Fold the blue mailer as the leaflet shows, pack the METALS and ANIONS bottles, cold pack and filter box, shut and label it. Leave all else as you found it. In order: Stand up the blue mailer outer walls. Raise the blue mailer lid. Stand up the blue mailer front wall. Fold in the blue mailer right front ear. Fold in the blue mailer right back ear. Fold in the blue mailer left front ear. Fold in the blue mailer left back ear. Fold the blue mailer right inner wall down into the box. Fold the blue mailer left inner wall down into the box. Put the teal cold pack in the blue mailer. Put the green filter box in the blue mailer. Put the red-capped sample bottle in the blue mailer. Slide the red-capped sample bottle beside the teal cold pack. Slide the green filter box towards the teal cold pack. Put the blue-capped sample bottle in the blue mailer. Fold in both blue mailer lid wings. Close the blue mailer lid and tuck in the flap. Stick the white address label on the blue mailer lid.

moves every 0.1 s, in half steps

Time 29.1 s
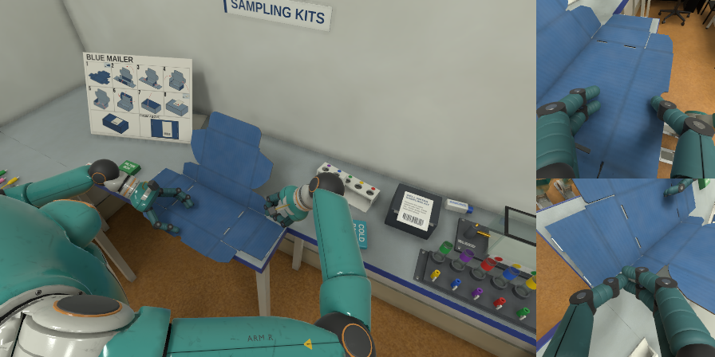C546 R499664371451580535462445574000t500495644i512503646m488503646e524617276 L433675377576563484473508404071t500544645i512457647m488456647e318653370

R452504476494526511500t500467502i500534502m500534502 L502480508503516511500m500491500
R433504468491534516500t500465501i500536500m500536500e504496452 L503462511512528516500m500497500
R423504462490536518500 L501462514523540520500m500505499
R420506459489538519500i500514498 L500476516530546521500m500508499
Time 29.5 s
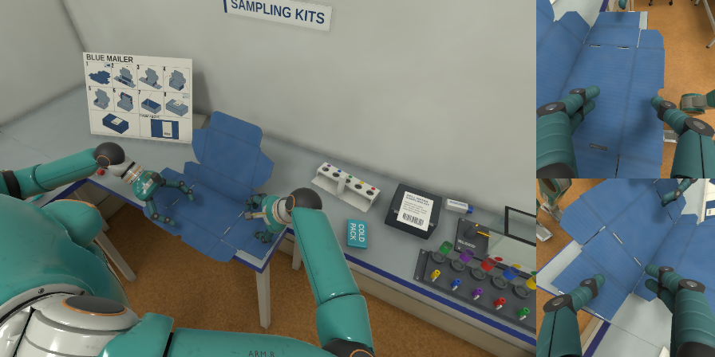C546 R488665366452578541482446582055t500462646i512535648m488535648e525616267 L433670379567571478458511410074t500544645i512457647m488449647e324646383

R420508459491540520500i500505499 L501488519533548518500
R422510459492538519500 L500500521534546517500
R419512465492536519500 L500504521535546515500
R419516474495536518500 L502504522535548515500
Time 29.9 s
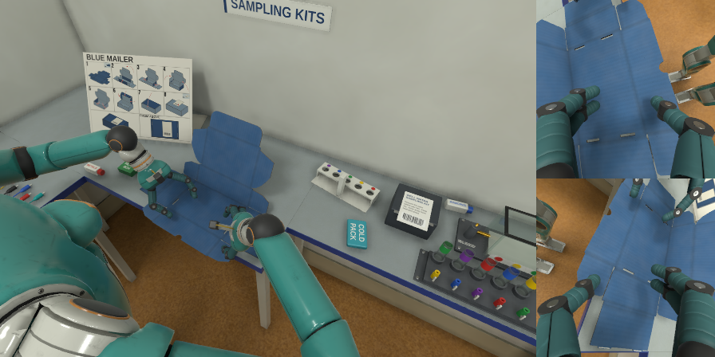C546 R471666357455575549513451586070t500456646i512543647m488543647e523619258 L433668383548585478427524436071t500544645i512457647m488456646e333635394

R418520492499534515500 L504504523535546515500
R418526508502530513500 L505504523536546513500
R425532516506526510500 L507506524533548514500
R439534516505522507500 L507508524531550515500
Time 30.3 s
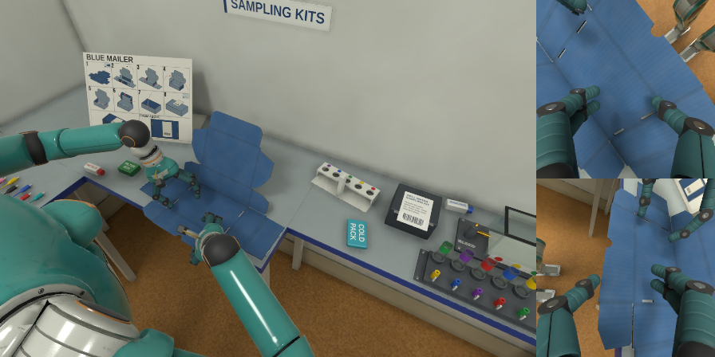C546 R452671356460570560539454580070t500456646i512543647m488543647e513638258 L433669389532594488408528474071t500544645i512457647m488456646e342627399

R461536517503514504500 L510512524528552515500
R480538519 L510514524525552516500
R497528521 L512514525525552516500
R507516520 L514514524525552516500
